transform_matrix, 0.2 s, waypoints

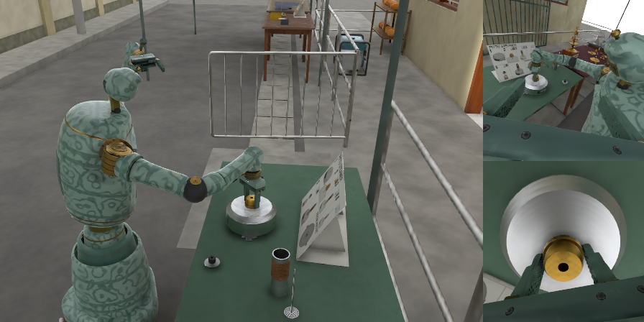R 614 -285 104, 0 0 -100, -34 94 0, 57. L 293 248 533, 24 -94 -24, -97 -24 -2, 110. Base. Camera 157 -1676 1048, 25 85 -46, 96 -28 0
right matrix: -0.940 -0.341 -0.003 0.614 -0.341 0.940 0.000 -0.285 0.003 0.001 -1.000 0.104; gripper: 0.057
left matrix: 0.043 -0.970 0.240 0.293 -0.241 -0.243 -0.940 0.248 0.970 -0.017 -0.244 0.533; gripper: 0.110
base: 0.000 0.000 0.000

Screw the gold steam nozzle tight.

right matrix: -0.987 -0.162 -0.004 0.613 -0.162 0.987 0.000 -0.285 0.004 0.001 -1.000 0.103; gripper: 0.047
left matrix: 0.042 -0.969 0.244 0.292 -0.242 -0.247 -0.938 0.248 0.969 -0.020 -0.245 0.533
